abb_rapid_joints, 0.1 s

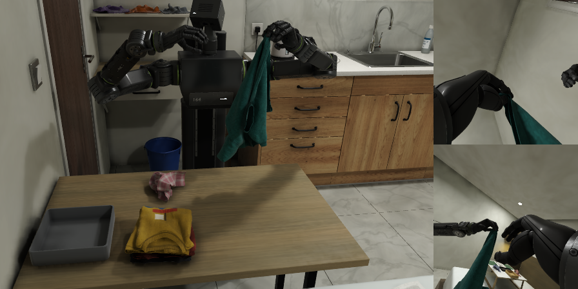R joints 85 50 -44 98 133 -41 -15, 497 -95 1265, 12 87 -47, 33 41 85, 32, tips 12 17 105, 18 62 105, 3 62 105, -10 62 103, -23 64 92. L joints 107 55 -81 100 44 6 68, 562 98 1298, 52 -82 -23, -19 14 -97, 0, tips 9 -46 100, 20 -45 105, 2 -51 107, -10 -42 102, -23 -44 92. Torso joints 610. Base. Camera 1717 -257 1489, -89 16 -42, 17 99 2
T_ROB_R: MoveAbsJ [84.6,49.9,-44.3,98.0,132.9,-40.7,-15.2], vmax, fine, tool0;
T_ROB_R: g_MoveTo 31.8;
T_ROB_R: Set_thumb [12.3,17.2,104.5];
T_ROB_R: Set_index [18.0,61.6,105.3];
T_ROB_R: Set_middle [3.1,61.6,105.3];
T_ROB_R: Set_ring [-10.3,62.0,102.6];
T_ROB_R: Set_little [-23.4,63.8,91.9];
T_ROB_L: MoveAbsJ [107.3,55.2,-80.8,100.1,44.4,6.1,67.5], vmax, fine, tool0;
T_ROB_L: g_MoveTo 0.0;
T_ROB_L: Set_thumb [9.4,-45.7,99.6];
T_ROB_L: Set_index [20.1,-45.3,104.8];
T_ROB_L: Set_middle [2.3,-51.1,106.8];
T_ROB_L: Set_ring [-10.5,-42.1,102.4];
T_ROB_L: Set_little [-23.1,-43.5,91.7];
Set_torso [609.6];
Set_base [0.0,0.0,0.0];

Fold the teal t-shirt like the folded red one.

T_ROB_R: MoveAbsJ [82.6,57.2,-47.1,104.7,130.6,-31.5,-4.4], vmax, fine, tool0;
T_ROB_R: g_MoveTo 35.3;
T_ROB_R: Set_thumb [12.4,15.7,104.6];
T_ROB_R: Set_index [18.0,63.0,105.3];
T_ROB_R: Set_middle [3.1,62.9,105.3];
T_ROB_R: Set_ring [-10.3,63.4,102.6];
T_ROB_R: Set_little [-23.4,65.3,91.9];
T_ROB_L: MoveAbsJ [102.6,55.5,-73.0,103.5,44.0,-3.6,65.3], vmax, fine, tool0;
T_ROB_L: g_MoveTo 0.5;
T_ROB_L: Set_thumb [16.2,-63.2,88.3];
T_ROB_L: Set_index [16.4,-30.7,97.8];
T_ROB_L: Set_middle [3.9,-38.9,100.2];
T_ROB_L: Set_ring [-10.5,-42.0,102.4];
Set_base [0.1,0.0,0.0];
